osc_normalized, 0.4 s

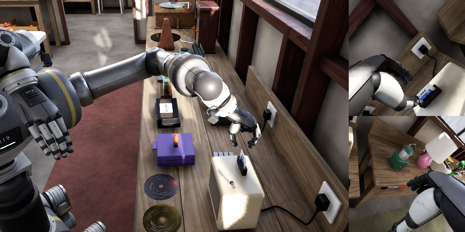R 430 42 1242, 0 0 -100, 100 0 0, 81, tips 13 -10 103, 18 89 104, 3 90 105, -11 90 102, -24 88 86. L 654 451 1108, 4 6 -100, -80 -60 -7, 28, tips 12 -19 105, 19 -59 106, 5 -59 106, -9 -34 55, -18 -33 50. Camera 917 -144 1601, -55 63 -55, 75 66 1

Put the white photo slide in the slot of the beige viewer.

[0.000, 0.000, 0.000, 0.000, 0.000, 0.000, -1.00, 0.000, 0.000, 0.000, 0.000, 0.000, 0.000, 0.000, 0.000, 0.000, 0.000, 0.000, 0.000, 0.000, 0.000, 0.000, -0.228, -0.233, 0.296, 0.000, 0.000, 0.000, 0.30, 0.000, 0.000, 0.000, 0.000, 0.000, 0.000, 0.000, 0.000, 0.000, 0.000, 0.000, 0.000, 0.000, 0.000, 0.000]
